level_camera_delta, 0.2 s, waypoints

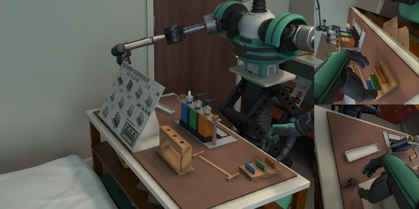R -123 723 1817, -16 98 -10, 94 12 -31, 34, tips 15 22 124, 24 71 126, 7 72 125, -10 41 66, -21 39 60. L 408 728 1227, -52 83 -21, 38 0 -93, 63, tips 15 -8 124, 24 -86 125, 7 -86 125, -10 -40 66, -21 -39 59. Base. Camera 1627, 0 40 92, 100 1 0

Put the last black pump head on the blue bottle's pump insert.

R497518502502495502501t500500500i500500500m499500500r500500499l500500500 L500500500500500500501t500500500i500500500m500500500r500500499l500500499 B500500500
